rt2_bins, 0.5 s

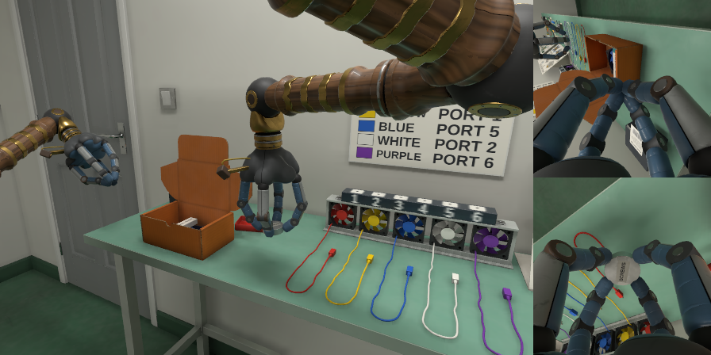R 580 -174 124, 5 -3 -100, 97 23 5, 44, tips 0 -32 178, 33 0 179, 0 32 179, -31 -1 178. L 564 364 168, -1 -82 -57, -70 41 -58, 1, tips 0 12 178, 13 2 179, 0 -8 178, -13 2 179. Base. Camera -36 -491 416, 85 46 -25, 47 -88 0

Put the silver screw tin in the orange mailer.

0 137 225 131 126 126 183 216 128 128 128 128 128 128 127 127 128 127 128 128 128 128 128 128 128 128 255 128 128 128 128 128 128 128 128 128 128 128 128 128 128 128
